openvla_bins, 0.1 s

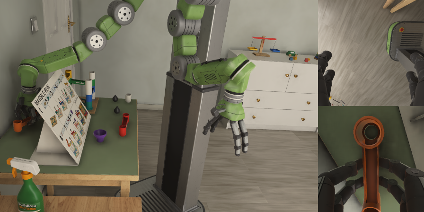R -608 66 1297, -22 87 44, 93 32 -17, 18, tips 18 -16 145, 18 18 146, -18 18 146, -18 -16 145. L 223 116 955, -9 91 41, -58 -38 72, 126, tips 18 74 147, 18 -74 147, -18 -74 147, -18 74 147. Base. Camera 688, 9 -91 -41

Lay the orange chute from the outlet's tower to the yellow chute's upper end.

130 115 131 129 115 119 7 128 128 128 128 128 128 128 128 128 128 127 129 128 128 128 128 128 128 255 128 128 128 128 128 128 128 128 128 128 128 128 128 128 128
